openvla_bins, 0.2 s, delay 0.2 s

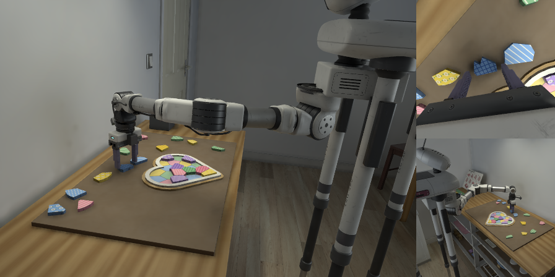R -297 84 1108, -6 94 33, 57 -23 79, 68. Base. Camera 1332, 7 -94 -33

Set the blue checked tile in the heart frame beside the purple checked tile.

126 133 129 128 128 128 158 128 128 128
